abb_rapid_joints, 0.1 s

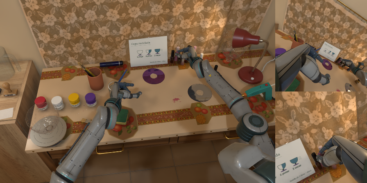R joints 90 5 91 29 53 24 -90, 872 -12 837, 54 69 -48, 82 -55 14, 0, tips 17 41 122, 15 65 122, 7 33 71, -8 29 65, -17 31 57. L joints 138 92 59 126 60 42 -86, 560 234 928, 50 -78 -37, -84 -54 0, 27, tips 15 -7 122, 16 -62 122, 6 -36 87, -9 -32 78, -18 -32 70. Torso joints 543. Camera -84 227 1654, 65 -1 -76, -4 -100 -2
T_ROB_R: MoveAbsJ [90.2,5.1,91.2,29.3,53.3,24.5,-90.0], vmax, fine, tool0;
T_ROB_R: g_MoveTo 0.0;
T_ROB_R: Set_thumb [16.9,41.5,121.6];
T_ROB_R: Set_index [15.5,64.7,122.4];
T_ROB_R: Set_middle [6.8,32.9,70.6];
T_ROB_R: Set_ring [-7.9,28.9,64.5];
T_ROB_R: Set_little [-17.1,30.6,56.7];
T_ROB_L: MoveAbsJ [137.8,92.2,58.9,126.0,59.7,41.5,-85.5], vmax, fine, tool0;
T_ROB_L: g_MoveTo 27.2;
T_ROB_L: Set_thumb [15.1,-6.7,121.8];
T_ROB_L: Set_index [15.8,-61.8,122.1];
T_ROB_L: Set_middle [5.8,-36.1,87.0];
T_ROB_L: Set_ring [-8.6,-31.5,78.4];
T_ROB_L: Set_little [-18.3,-32.0,70.2];
Set_torso [543.1];

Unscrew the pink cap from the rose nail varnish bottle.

T_ROB_R: MoveAbsJ [92.4,12.3,88.1,43.4,43.5,29.2,-78.4], vmax, fine, tool0;
T_ROB_R: Set_thumb [18.1,46.9,119.5];
T_ROB_R: Set_index [16.2,59.8,121.4];
T_ROB_R: Set_middle [6.8,32.9,74.6];
T_ROB_R: Set_ring [-8.0,29.5,65.2];
T_ROB_R: Set_little [-16.2,30.6,60.2];
T_ROB_L: MoveAbsJ [137.9,92.2,58.9,126.1,59.6,41.6,-85.5], vmax, fine, tool0;
T_ROB_L: g_MoveTo 26.6;
T_ROB_L: Set_thumb [15.1,-6.6,121.8];
T_ROB_L: Set_index [16.8,-58.8,121.1];
T_ROB_L: Set_middle [5.7,-36.1,87.1];
T_ROB_L: Set_ring [-8.7,-31.6,77.5];
T_ROB_L: Set_little [-18.0,-32.3,71.2];
